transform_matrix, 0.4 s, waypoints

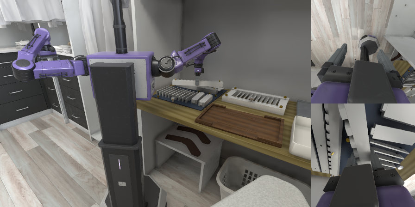R 501 -455 116, 1 0 -100, -100 7 -1, 41. L 148 535 290, 0 0 -100, 77 -64 0, 94. Base. Camera -887 -329 528, 90 14 -40, 15 -99 -2
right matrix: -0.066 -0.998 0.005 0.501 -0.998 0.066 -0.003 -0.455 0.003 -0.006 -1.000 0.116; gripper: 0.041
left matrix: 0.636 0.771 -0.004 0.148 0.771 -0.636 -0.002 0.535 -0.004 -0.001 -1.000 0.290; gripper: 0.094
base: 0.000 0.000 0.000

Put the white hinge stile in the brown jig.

right matrix: 0.415 -0.910 -0.002 0.439 -0.910 -0.415 0.000 -0.501 -0.001 0.002 -1.000 0.115; gripper: 0.031
left matrix: 0.636 0.771 -0.003 0.147 0.771 -0.636 -0.002 0.536 -0.003 -0.001 -1.000 0.290
